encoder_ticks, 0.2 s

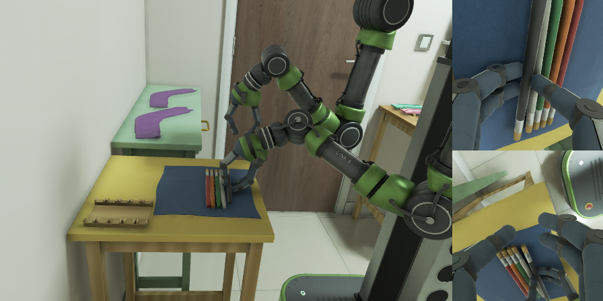R joints -11 -1 136 -18 -98 -160, 446 -185 109, 0 0 -100, -96 30 0, 23, tips 0 -21 145, 12 19 146, -12 19 146. L joints -43 -5 115 -46 -61 -133, 490 -11 24, 44 0 -90, 90 0 44, 7, tips 0 11 145, 12 -12 147, -12 -14 146. Torso joints 528. Base. Camera 580 752 465, -9 -91 -41, -100 6 8
1926,2042,3596,1847,930,223,23,0,-21,145,12,19,146,-12,19,146,1558,1990,3356,1529,1357,538,7,0,11,145,12,-12,147,-12,-14,146,528,0,0,2048

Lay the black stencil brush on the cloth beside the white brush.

1895,2029,3579,1843,955,239,24,0,-21,146,12,20,146,-12,20,146,1560,1994,3357,1533,1355,533,0,0,10,145,12,-12,146,-12,-13,146,528,0,0,2048
